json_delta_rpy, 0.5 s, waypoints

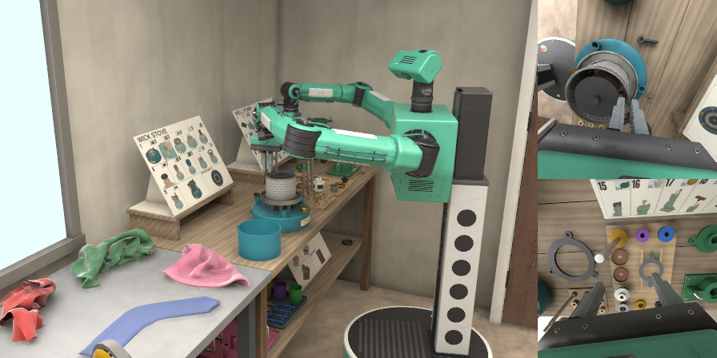R 566 -373 997, 0 0 -100, -14 -99 0, 79. L 591 82 987, -1 1 -100, 98 -21 -1, 10. Base. Camera 256 2037 1570, 16 -94 -30, -99 -17 0

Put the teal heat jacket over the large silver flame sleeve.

{"right": {"position": {"x": -0.3, "y": 0.7, "z": 0.4}}, "left": {"position": {"x": -29.8, "y": 95.0, "z": 10.3}, "rotation": {"roll": 0.1, "pitch": 0.1, "yaw": 0.0}, "grip": 0.12}}
